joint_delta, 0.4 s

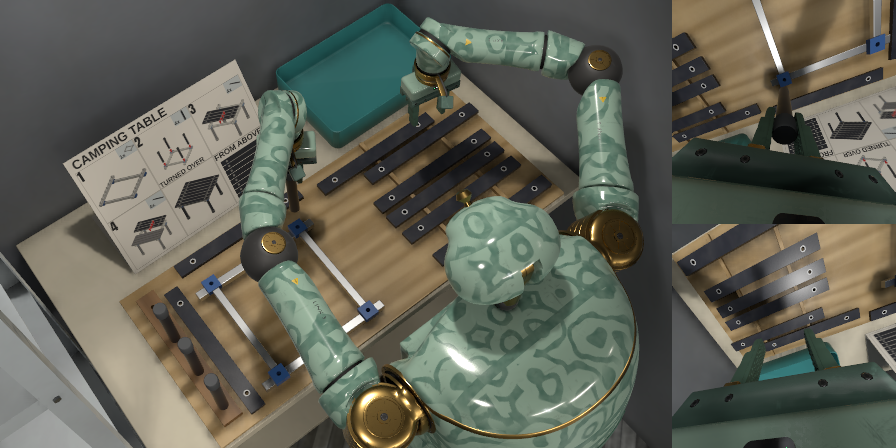R joints 119 45 -108 89 -109 107 -163, 530 -275 248, -1 0 -100, 18 98 0, 55. L joints 107 0 -101 48 -110 107 157, 598 29 223, 0 1 -100, 57 82 1, 25. Torso joints 324. Base. Camera -181 475 1557, 41 -29 -86, -62 -79 -3

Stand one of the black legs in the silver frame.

R500499500500500500501500 L492523505547495484531490 B500500500
